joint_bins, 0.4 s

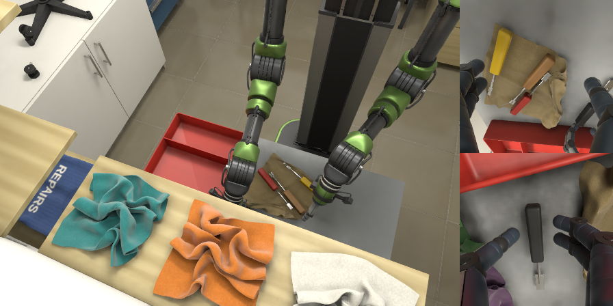R joints -6 17 67 -13 -46 -160, 633 -177 51, 0 0 -100, -99 14 0, 39, tips 0 -29 146, 12 27 147, -12 28 147. L joints -18 1 97 0 -62 -163, 504 53 108, -9 -17 -98, 99 -10 -7, 118, tips 0 68 146, 12 -67 147, -12 -67 147. Torso joints 751. Base. Camera 951 33 1183, -42 -24 -88, -38 92 -8

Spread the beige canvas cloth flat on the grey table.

127 108 176 131 97 138 79 128 128 128 128 128 128 128 128 128 128 128 128 128 128 128 238 128 128 128 128 128 128 128 128 128 128 128 128 128
